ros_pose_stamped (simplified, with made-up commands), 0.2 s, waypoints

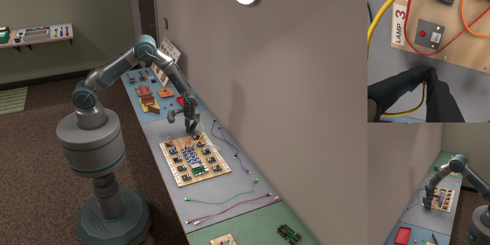R 493 -299 20, 5 11 -99, -91 41 0, 7. Base. Camera -438 -1294 1063, 54 60 -58, 73 -68 -3
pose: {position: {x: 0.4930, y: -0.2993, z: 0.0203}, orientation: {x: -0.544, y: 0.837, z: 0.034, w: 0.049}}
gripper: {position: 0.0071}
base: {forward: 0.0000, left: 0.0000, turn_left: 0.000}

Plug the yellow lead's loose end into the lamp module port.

pose: {position: {x: 0.4945, y: -0.2965, z: 0.0248}, orientation: {x: -0.483, y: 0.872, z: 0.051, w: 0.059}}
gripper: {position: 0.0055}
base: {forward: -0.0001, left: 0.0000, turn_left: 0.000}
